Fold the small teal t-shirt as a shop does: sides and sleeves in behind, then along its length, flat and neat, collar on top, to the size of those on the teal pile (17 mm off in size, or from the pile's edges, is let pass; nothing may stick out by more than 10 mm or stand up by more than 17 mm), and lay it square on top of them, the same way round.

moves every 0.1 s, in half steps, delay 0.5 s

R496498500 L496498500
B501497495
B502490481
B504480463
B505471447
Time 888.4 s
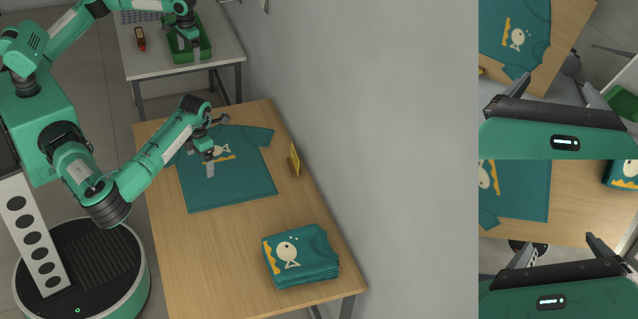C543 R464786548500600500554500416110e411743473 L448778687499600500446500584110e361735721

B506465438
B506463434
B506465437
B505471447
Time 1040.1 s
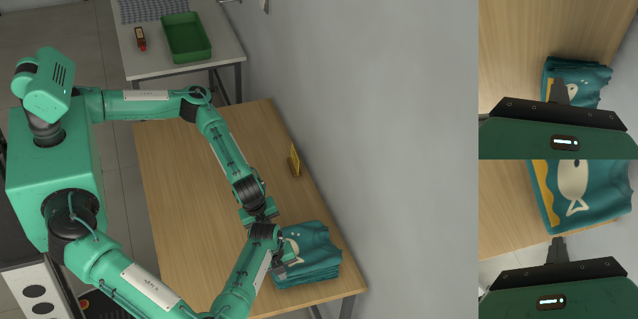C543 R524830475526596507593473524000e475756388 L514828512527596508593472525000e458761591

R501516506 L498510504
R500514504 L498508504
R500512504 L500506504
R502508504 L502504504
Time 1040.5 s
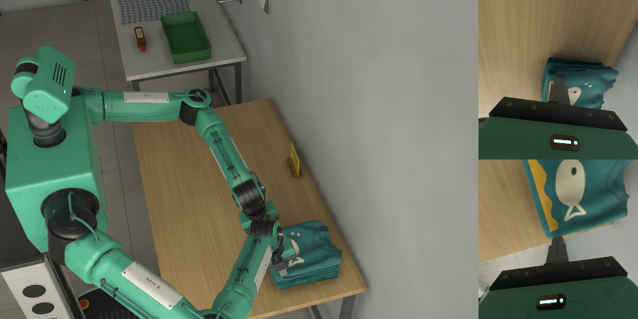C543 R525831478526596507593473524000e476757389 L514832512527596508593472525000e458763591

R505502505 L503500504
R508500503 L507500505
R510500503 L509500505
R510500503 L509500505
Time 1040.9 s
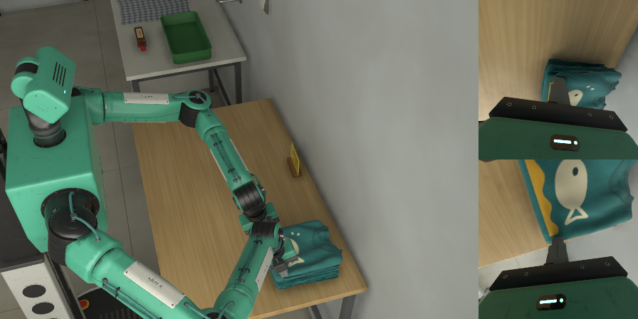C543 R525834479526596507593473524000e477759391 L514834513527596508593472525000e458764591

R511500505 L511500505
R513500506 L513500508
R513500506 L515500508e503494492
R515498506 L517498508
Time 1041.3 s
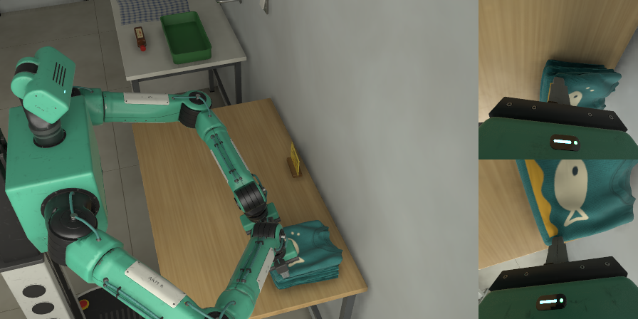C543 R527836479526596507593473524000e477759392 L516835514527596508593472525000e458764591

R517498506 L517496508
R517498506500500498500 L517498508
R519496506 L519498510
R519496508 L519498510
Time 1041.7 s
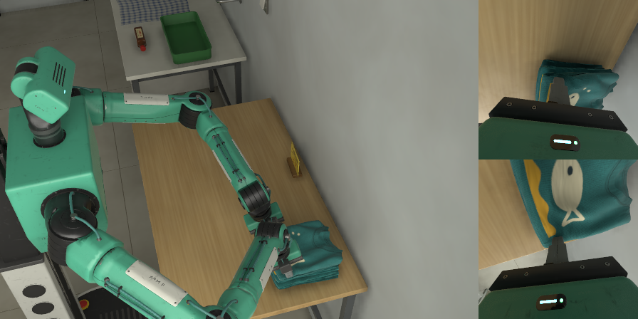C543 R530836480526596507593473524000e478760394 L519835515526596507593472525000e458764590

R521496509500500498500 L519498508500500498500
R521498507 L519498508
R521498507500500498500e510494515 L521498509
R519498506e510494515 L521498511
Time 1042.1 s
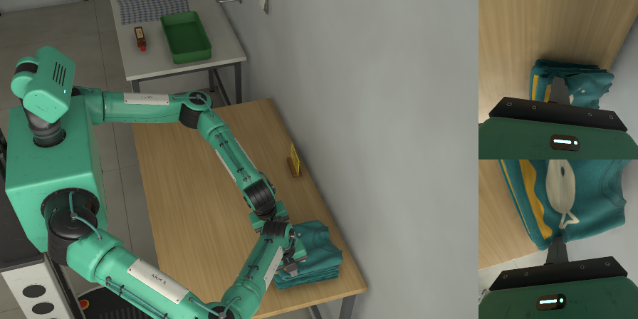C543 R534836481527596507593472524000e480760396 L523835516527596508593472525000e458763589

R519496508500500498500 L519498510500500498500
R517498506 L517498510
R517498506 L517498510
R517498506500500498500 L517498510500500498500
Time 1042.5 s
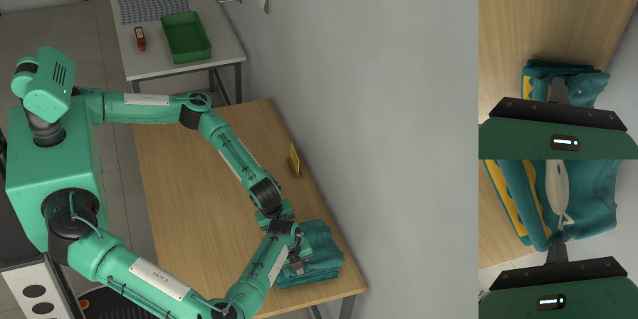C543 R539836482527596508593472524000e481760398 L528835518527596508593472525000e458763588

R515498506 L517496510
R513498506 L513496508500500498500
R513498506 L511498507500500498500
R511496505500500498500 L511498507
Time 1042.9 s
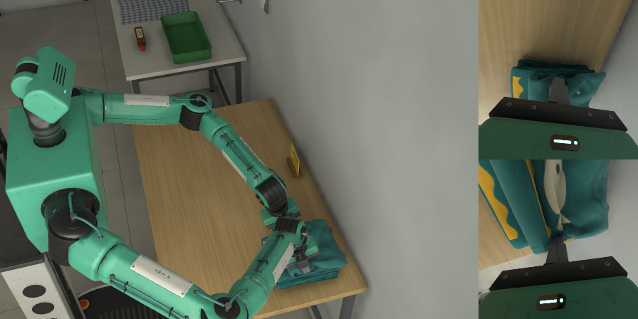C543 R543836483528596508593471524000e483760401 L532835520528596508593471525000e459764587

R510496503 L509498507
R508496503 L507498505500500498500
R506498503 L505498505
hold
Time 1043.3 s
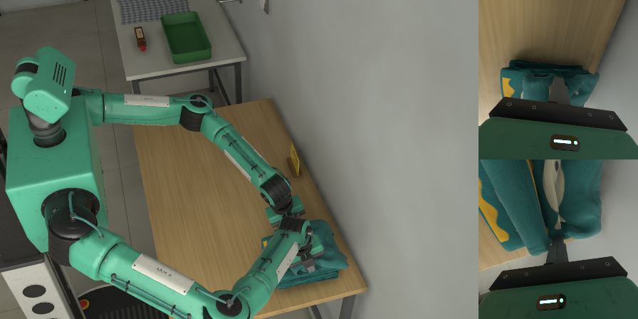C543 R547836484529596508592470524000e484760403 L536835521529596508592470525000e459764586

hold
hold
hold
R498498502
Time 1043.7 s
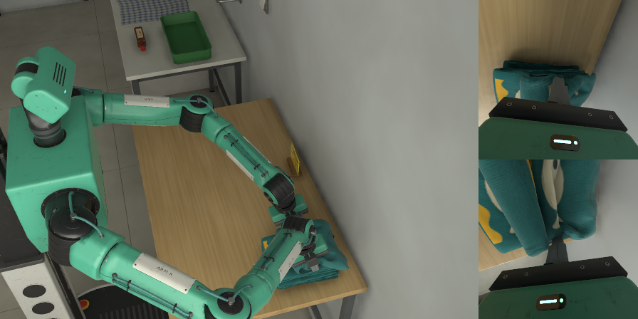C543 R549836485529595508592470524000e484760404 L538835522529595508592470525000e459764585

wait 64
R496496502 L496498500
R492496501 L492498499
R490498499 L490498499
R488498499 L488498501
R488498501 L488498499
R486498500 L486498498500500502500
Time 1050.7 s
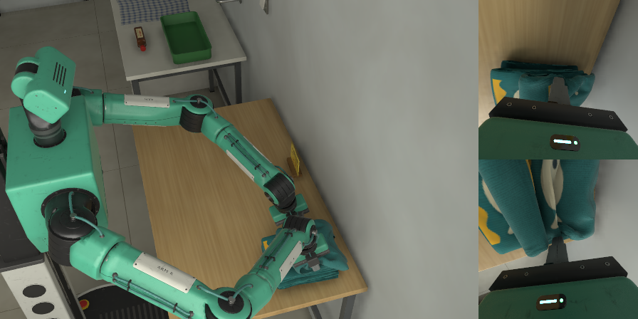C543 R550836485529595508592470524000e484760404 L539835522529595508592469524000e459764585

R486498500 L486498498
R484498498500500502500 L484498498
R482498498 L482498498e500494504
R482498498 L482498498
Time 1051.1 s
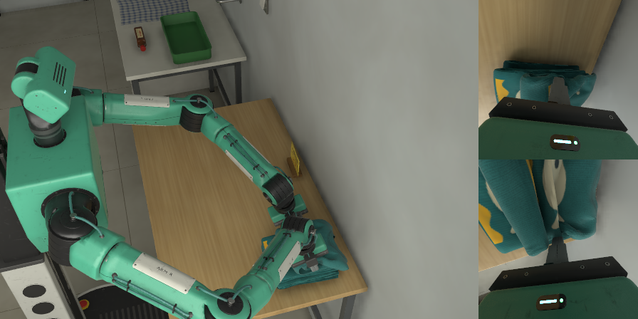C543 R548836485529595508592470524000e484760403 L537835522530595508592469524000e459764586

R482498498 L484496496
R482498498 L482498496500500502500
R480498498498500502500 L480498496
R480498498 L480498496
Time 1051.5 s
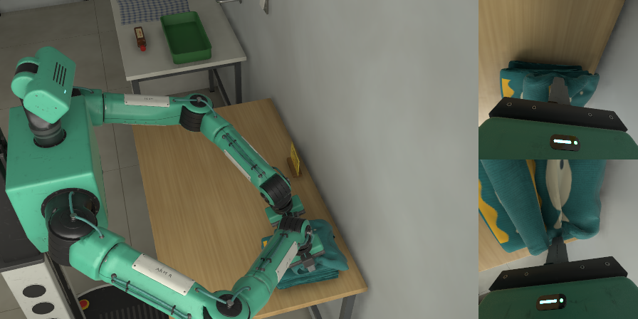C543 R545836484529596508592470524000e483760402 L534835521529595508592470524000e459763587

R480496498 L482498496
R480498498 L480498496498500502500
R482498498 L482500496
R482498498500500502500 L482500496
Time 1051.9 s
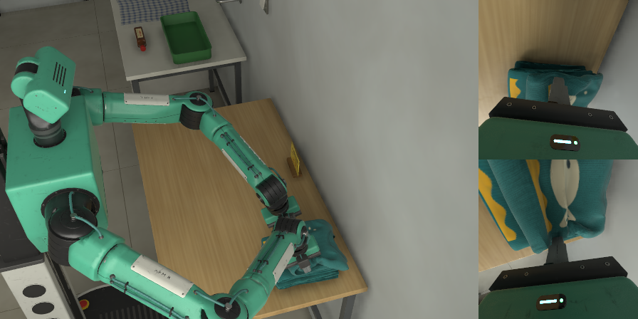C543 R542836484528596508592471524000e482760400 L531835520528596508593471524000e459763588

R482496498 L482498498
R484498498 L484498498
R484498498 L486498498
R486498498 L486498498500500502500
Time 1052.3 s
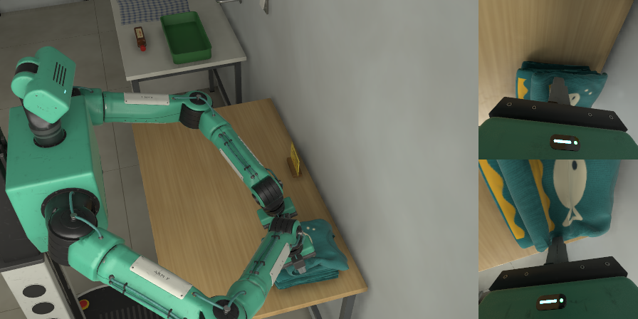C543 R538836483528596507593471524000e481760398 L528835519527596507593472525000e458763589

R488498499 L486498498
R488498499 L488498497
R488498499 L490498497
R490498499500500502500 L492498499
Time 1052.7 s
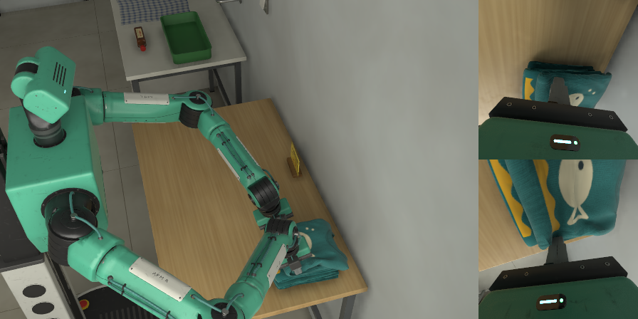C543 R535836482527596507593472524000e480760397 L525835518527596507593472525000e458764590

hold
L496498502
hold
R498496502
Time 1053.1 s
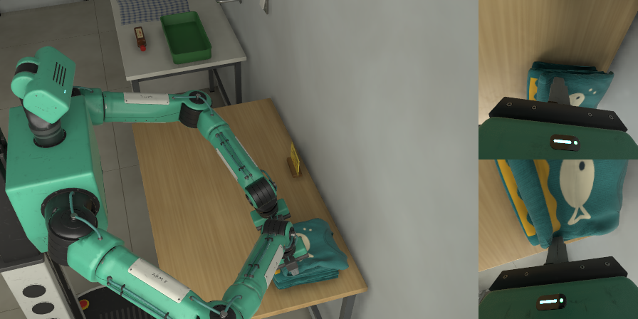C543 R533836482527596507593472524000e480760396 L523835517526596507593473525000e458764591

hold
R496496502 L496498500
R494498501 L494498499
R492498499 L492498499
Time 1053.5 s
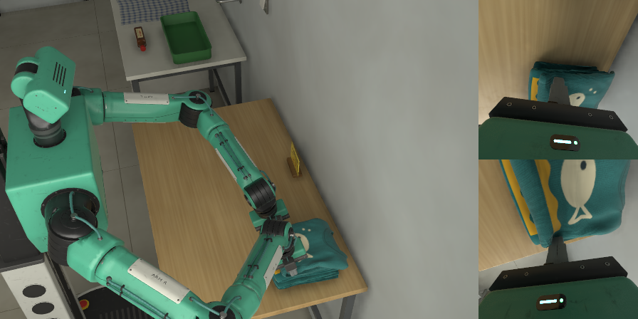C543 R533836481526596507593473524000e480760396 L522835517526596507593473525000e458764591

R490498499 L490498499
R490498499 L488498499
R488498499e500494498 L488498499
R486498498 L488498499
R486498498 L488498499
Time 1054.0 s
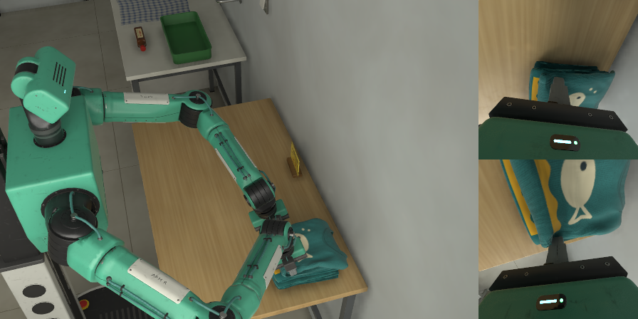C543 R532836481526596507593473524000e479760395 L522835517526596507593473525000e458764591

R486498496 L486498498
R486498496 L486498496
R486496498 L484498496
R486498498 L486498498
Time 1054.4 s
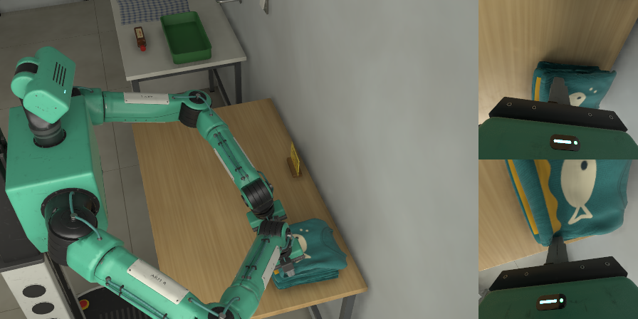C543 R530836481526596507593473524000e479759394 L520835516526596507593473525000e458764591

R486498498 L486498498
R486498498 L486498496
R486496498 L488500497
R488498499 L488500499
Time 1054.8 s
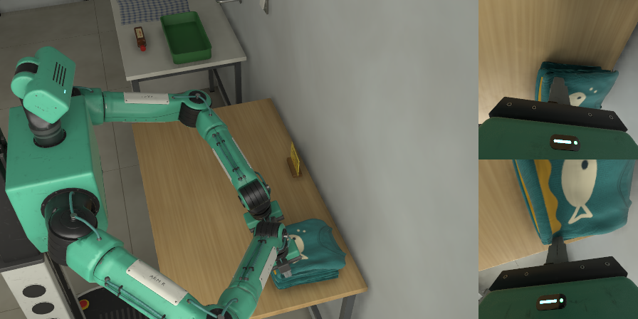C543 R528836480526596507593473524000e478759393 L517835515526596507593473525000e457764592

R490498499 L490498499
R490498499 L490498499
R490498499 L492498499
R492498499 L492498501
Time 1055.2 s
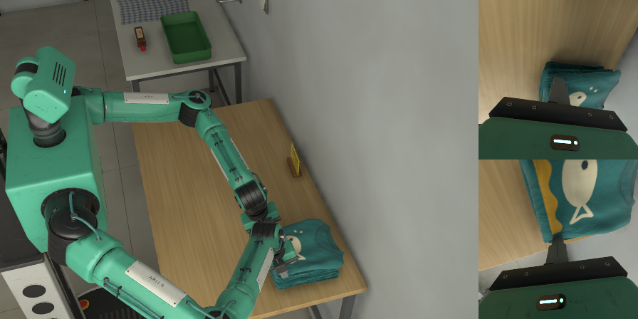C543 R525836479526596507593473524000e477759392 L515835515526596507593473525000e457764592

hold
hold
hold
hold
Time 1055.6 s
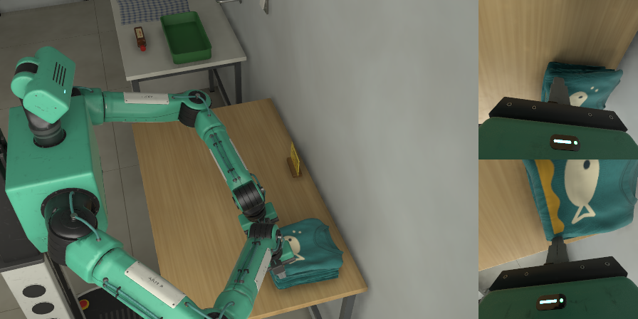C543 R524836479526596507593473524000e477759391 L514835514526596507593473525000e457765592

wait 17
R496498502 L496498500500500502500
R496498502500500502500
R494498499498500504500 L494498499500500504500
R494498499498500504500 L494500501500500504500
R494498501500500504500 L494500501498500504500e502496496
R494498501499500506500 L494500501497500506500e502496496
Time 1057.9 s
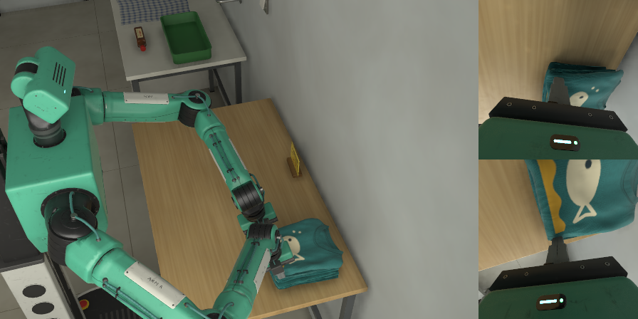C543 R523836479526596507593473524000e476759391 L513835514526596507593473525000e457765593

R492498499497500506500 L494498499497500506500e500500498
R492498499497500506500 L492498499497500506500
R494498499499500506500 L492498499499500506500
R494498501499500506500 L492498501499500506500
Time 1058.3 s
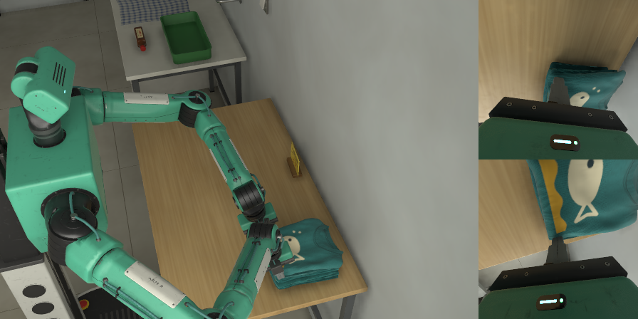C543 R522836479524597506594476525000e477759391 L513836514524597507594476525000e457764592

R494500499498500504500 L494500499499500506500
R494500499498500504500 L494500501
R494498501500500504500 L494498499498500504500
R496496502500500504500
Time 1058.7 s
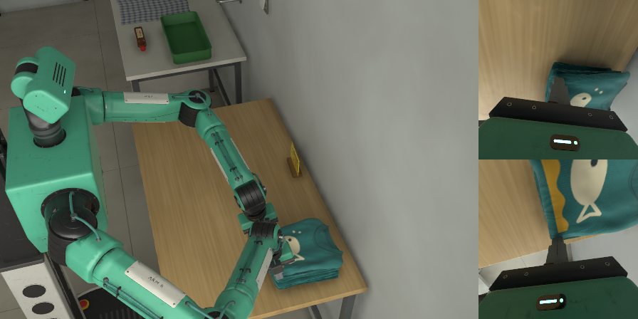C543 R521837478519598505595480525000e477759392 L512836514519598505595480525000e457764592

hold
hold
hold
hold
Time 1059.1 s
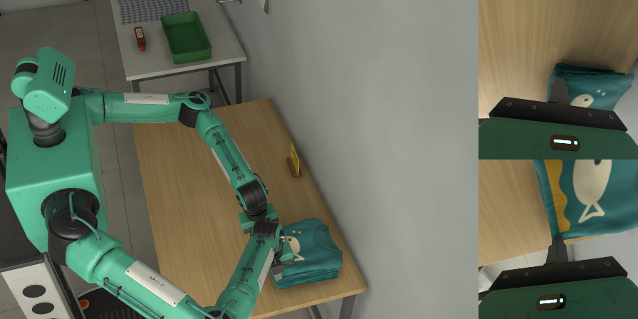C543 R521837478516599504595484525000e478759392 L511836514516599505595483525000e457765592

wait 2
R498496502 L498496502
R498492502 L498492502
R498488502 L498488502
R498486502 L498486502
R498486502 L498486500
R498484502 L500484500
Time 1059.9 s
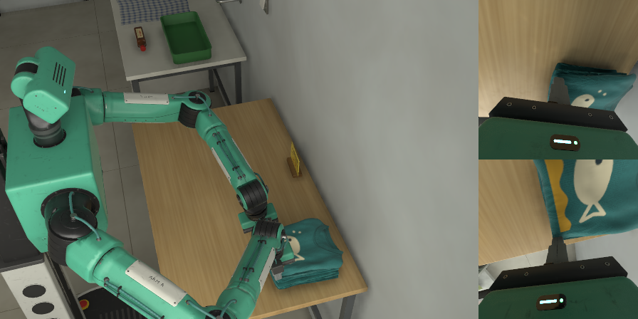C543 R521837478514599504596485525000e478759392 L511836513515599504595485525000e457765592

R498484502 L500486502
R500486502 L502486502
R503488504 L504488502500500502500
R507486505500500502500 L508486503
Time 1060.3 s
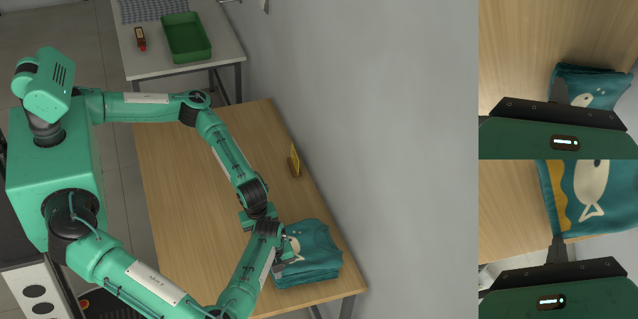C543 R521835478515599504596485525000e478758392 L511834513515599504595485525000e457764592

R511486507 L512488503500500504500
R515488510498498504500 L516488504
R515490510 L518490504500500502500
R515492510500500504500 L517494506498500502500
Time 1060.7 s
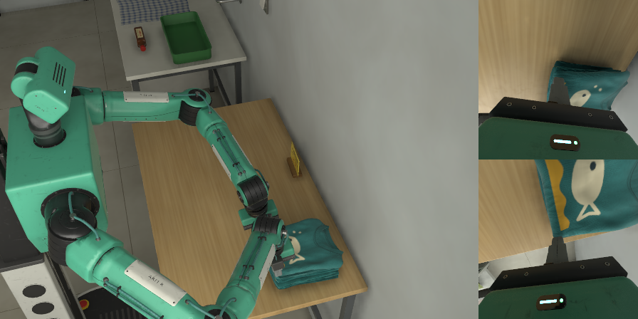C543 R521832478514599504596485525000e478757392 L511831513515599504596485525000e458763592

R517498510 L519498506498500504500
R517502510500500502500 L519502506
R515506508498500502500e515498526 L517506506500500502500
R513508508498500504500 L515508506500500502500
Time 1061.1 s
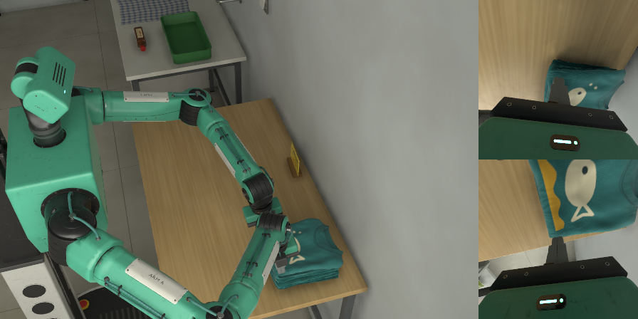C543 R524830480512599503596487526000e480757395 L514829514512599504596487525000e458762591

R509508507 L510508503500500502500
R505510505500500502500 L504510502500500502500
R502510502 L500510502
R498510502 L500512502
